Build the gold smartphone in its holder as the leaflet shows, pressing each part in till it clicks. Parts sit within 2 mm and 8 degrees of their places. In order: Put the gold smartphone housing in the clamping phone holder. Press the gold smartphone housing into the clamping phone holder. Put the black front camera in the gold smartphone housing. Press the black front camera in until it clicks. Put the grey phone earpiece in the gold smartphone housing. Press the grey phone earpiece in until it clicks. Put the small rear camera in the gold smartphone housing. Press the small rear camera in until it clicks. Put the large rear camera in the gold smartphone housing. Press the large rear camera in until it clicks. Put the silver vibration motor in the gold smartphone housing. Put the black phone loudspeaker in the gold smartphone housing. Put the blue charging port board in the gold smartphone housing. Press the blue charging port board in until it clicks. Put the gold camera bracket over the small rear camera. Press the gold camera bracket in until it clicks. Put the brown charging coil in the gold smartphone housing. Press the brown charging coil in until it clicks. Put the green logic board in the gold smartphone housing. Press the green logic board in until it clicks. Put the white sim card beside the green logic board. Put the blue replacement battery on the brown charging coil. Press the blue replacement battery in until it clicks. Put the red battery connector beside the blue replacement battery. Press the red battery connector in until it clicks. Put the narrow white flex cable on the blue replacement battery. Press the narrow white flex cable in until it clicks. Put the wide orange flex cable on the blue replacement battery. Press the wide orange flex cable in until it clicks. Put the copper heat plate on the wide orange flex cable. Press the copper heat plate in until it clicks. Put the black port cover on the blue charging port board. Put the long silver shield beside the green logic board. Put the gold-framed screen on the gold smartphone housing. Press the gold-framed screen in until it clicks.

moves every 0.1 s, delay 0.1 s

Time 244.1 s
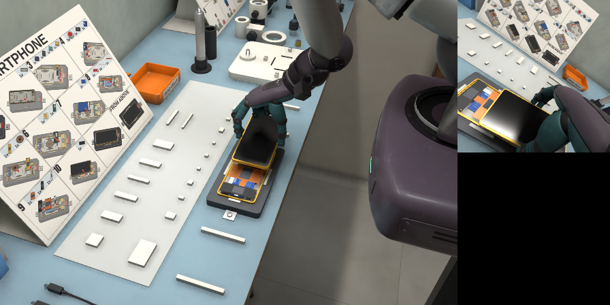C541 R515653429496599488405501532074t515499625i523588625m506588625r490543556l478542551e511525411

R485512462497500499500
R492514479
R497513491499500500500
R500509499
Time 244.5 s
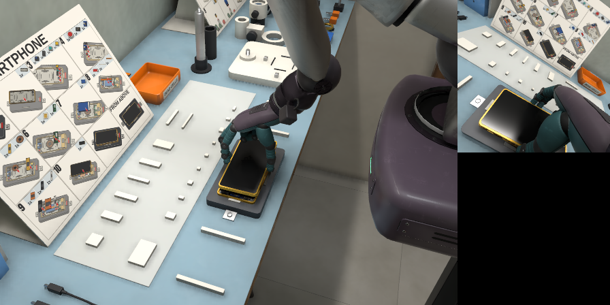C541 R512657422497599486405502532074t515499625i523588625m506588625r490543556l478542551e507528406

R501504500
hold
hold
R500499500500500501500
R500499500500501502500
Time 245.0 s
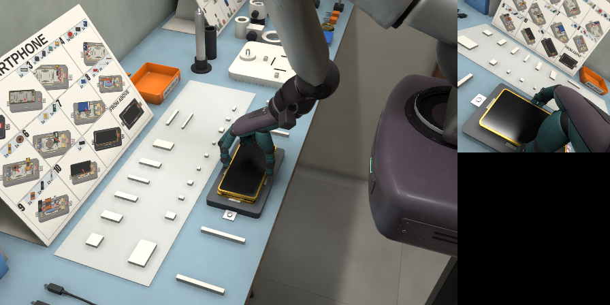C541 R511658422497599486405501532074t515499625i523588625m506588625r490543556l478542551e506529407

hold
R502500500
R502502500
R501503500
